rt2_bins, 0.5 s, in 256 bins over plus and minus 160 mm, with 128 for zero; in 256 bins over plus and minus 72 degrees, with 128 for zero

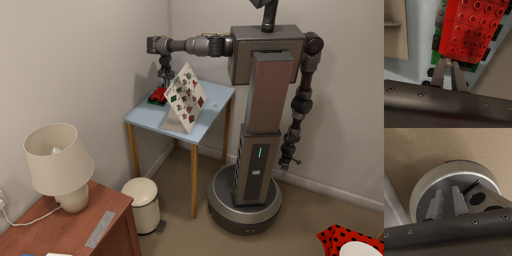R -71 -235 451, -16 0 -99, -89 43 15, 20. L 441 544 870, 0 0 -100, 41 91 0, 14. Base. Camera -1472 482 2042, 77 -5 -63, -6 -100 0

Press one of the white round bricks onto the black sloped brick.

0 128 128 128 128 128 128 210 129 128 123 128 128 128 239 128 128 128
